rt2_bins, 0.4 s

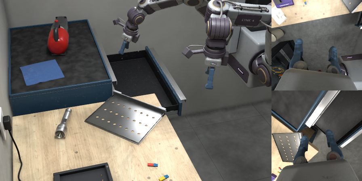R 485 -285 413, 28 -15 -95, -59 -81 -4, 48. L 344 303 600, 3 -1 -100, -42 -91 -1, 72. Base. Camera 843 1209 1275, -22 -78 -58, -96 27 0

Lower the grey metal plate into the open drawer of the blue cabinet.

0 136 142 114 123 118 124 86 128 128 128 128 128 128 0 128 128 128
